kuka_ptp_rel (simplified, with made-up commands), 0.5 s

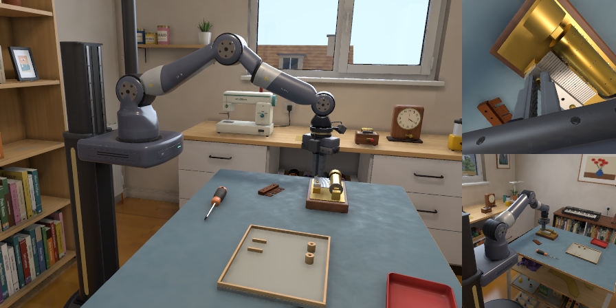R joints -4 72 40 0 67 121, 699 44 76, 1 1 -100, 89 -46 1, 8. Torso joints 580. Base. Camera 779 -1085 422, -31 92 -26, 95 32 2

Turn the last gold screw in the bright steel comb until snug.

PTP_REL {A1 -0.02, A2 0.19, A3 -0.36, A4 -0.01, A5 0.32, A6 42.65}
GRIP(0.0)
